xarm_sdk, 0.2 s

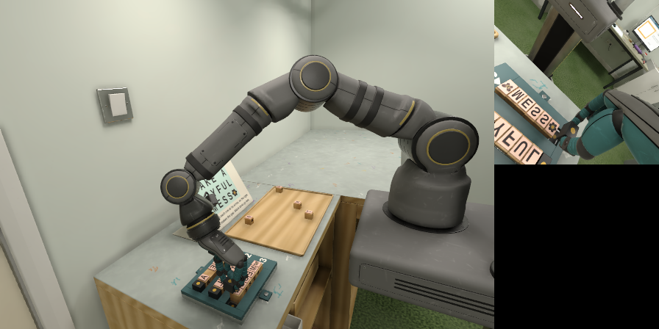R 384 265 72, 12 -1 -99, -99 4 -12, 10, tips 13 23 104, 13 55 105, 6 38 53. Base. Camera 126 595 452, 49 -81 -31, -87 -49 -7
arm.set_servo_cartesian([383.8, 265.0, 71.8, -172.8, -0.2, -92.4])
arm.set_gripper_position(110)
arm.move_thumb(12.9, 23.4, 104.0)
arm.move_index(12.9, 55.1, 105.0)
arm.move_middle(5.8, 37.9, 52.7)
base.move(0.0, 0.0, 0.0)

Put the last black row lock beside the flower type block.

arm.set_servo_cartesian([382.0, 273.0, 57.2, -172.8, -0.3, -90.4])
arm.set_gripper_position(0)
arm.move_thumb(13.8, 33.8, 101.3)
arm.move_index(14.9, 44.7, 102.3)
arm.move_middle(5.8, 37.9, 52.6)
base.move(-0.1, 0.1, 0.0)
